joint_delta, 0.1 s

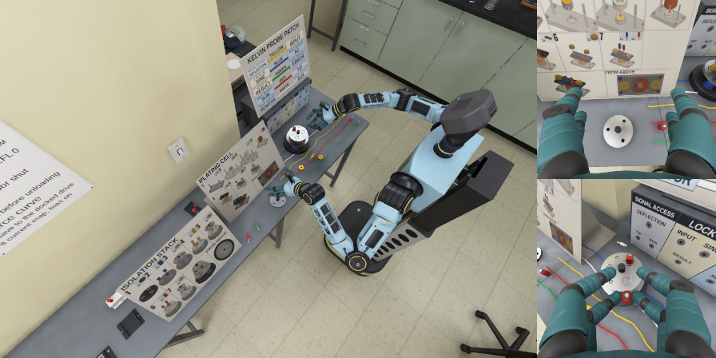R joints 64 23 -65 97 47 -61 115, 586 49 1016, 56 50 -66, 67 -74 0, 26, tips 19 -21 131, 19 21 131, -19 14 129, -19 -13 129. L joints -19 44 30 132 -134 68 -78, 479 402 1008, 79 0 -62, 0 -100 0, 112, tips 19 66 131, 19 -66 131, -19 -66 131, -19 66 131. Torso joints 709. Base. Camera 147 805 2067, 32 -32 -89, -72 -69 -1

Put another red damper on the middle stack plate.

R494492496489489511500501t500500500i500500500m500486494r500513494 L500500500500501500500500i500500500m500500500 B500500500
